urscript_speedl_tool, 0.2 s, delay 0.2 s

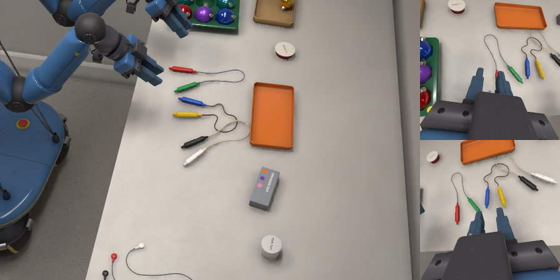R -51 1275 1180, 71 71 2, -6 9 -99, 26. L 18 1276 1359, 66 71 -26, -33 -4 -94, 26. Camera 1398, 6 79 61, 100 -7 0

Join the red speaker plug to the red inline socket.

halt
